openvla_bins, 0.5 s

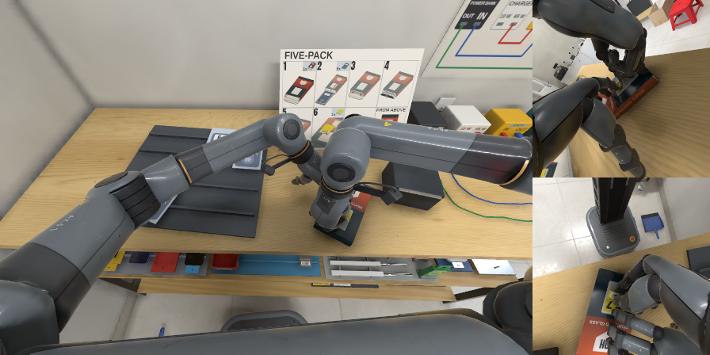R 186 95 532, 55 19 82, -59 77 22, 0, tips 17 40 123, 24 51 125, 6 51 123, -14 43 56. L 149 42 604, 16 50 85, -85 -37 38, 96, tips 17 28 114, 31 -121 114, 6 -122 116, -20 -122 112. Base. Head -4 53. Camera 534, 0 -61 -80

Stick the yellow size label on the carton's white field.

128 128 128 128 128 128 0 129 128 127 128 128 128 128 128 128 128 128 128 128 129 130 129 127 129 255 128 128 128 128 129 129 128 128 128 128 128 128 128 128 128 128 128
